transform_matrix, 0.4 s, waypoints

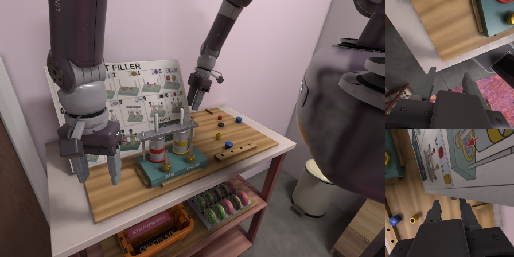R 533 -302 118, 13 25 -96, 88 -47 0, 40. L 463 190 133, 1 0 -100, -87 -50 -1, 57. Base. Camera 148 371 438, 42 -76 -49, -85 -52 7
right matrix: 0.446 0.885 0.134 0.533 0.850 -0.466 0.246 -0.302 0.280 0.004 -0.960 0.118; gripper: 0.040
left matrix: 0.501 -0.865 0.008 0.463 -0.865 -0.501 0.000 0.190 0.004 -0.007 -1.000 0.133; gripper: 0.057
base: 0.000 0.000 0.000

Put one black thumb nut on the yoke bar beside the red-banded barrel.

right matrix: 0.445 0.885 0.137 0.542 0.848 -0.466 0.253 -0.307 0.288 0.004 -0.958 0.050
left matrix: 0.501 -0.865 0.007 0.463 -0.865 -0.501 0.001 0.190 0.003 -0.007 -1.000 0.133
